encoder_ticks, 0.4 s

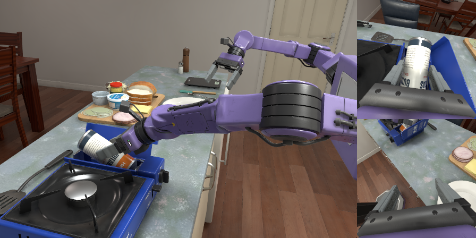R joints 133 88 57 113 100 72 -59, 497 -299 209, 38 59 -72, 86 -52 3, 94. L joints 105 25 53 76 37 38 75, 761 145 108, 83 -8 -55, -9 -100 0, 64. Torso joints 782. Camera 432 824 522, 17 -90 -39, -98 -21 5
3558,3051,2695,3337,3186,2868,1373,94,3248,2328,2650,2911,2469,2476,2900,64,782

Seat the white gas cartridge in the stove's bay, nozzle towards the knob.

3558,3053,2696,3338,3185,2869,1374,94,3250,2288,2639,2838,2724,2482,2691,54,782
